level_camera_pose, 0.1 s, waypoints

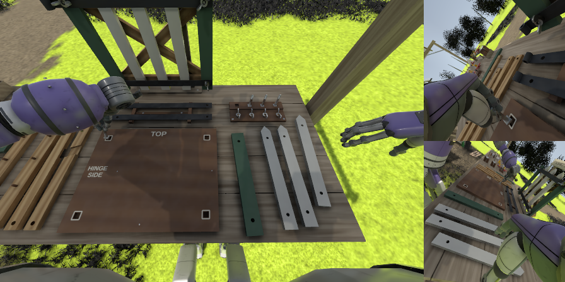R 430 342 175, 0 100 0, -96 0 27, 96, tips 15 -12 123, 21 106 124, 4 106 125, -13 107 122. L -406 432 307, -31 92 -24, 90 20 -39, 0, tips 15 -39 124, 24 -52 126, 6 -53 126, -10 -41 59. Base. Head 0 60. Camera 1333, 0 87 50, 100 0 0
R608585294500600500404500527096t500500500i500500500m500500500r500500500 L398608327469592476590520461000t500500500i500500500m500500500r500500500 B500500500 E500500

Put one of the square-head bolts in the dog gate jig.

R608585294500600499404500529096 L399610327469592476590520462000t500494498i499503499m500503499r500500501 E500499
